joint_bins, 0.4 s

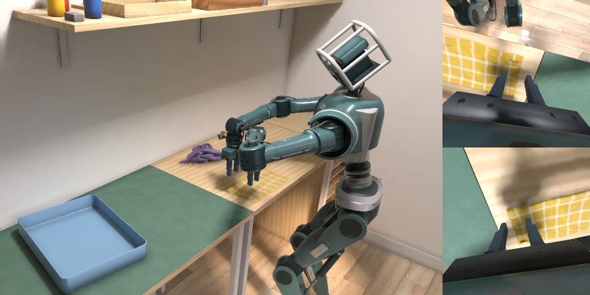R joints 79 -15 -91 58 -100 89 87, 438 144 877, -1 -4 -100, -22 -97 5, 38. L joints 80 54 -96 129 78 -81 64, 331 174 876, -2 -4 -100, 21 98 -4, 38. Torso joints 386. Base. Camera -157 1657 1723, 36 -84 -41, -90 -42 6

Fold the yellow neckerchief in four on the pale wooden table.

110 119 115 106 118 110 115 87 106 120 116 110 100 147 133 88 129 128 128 128
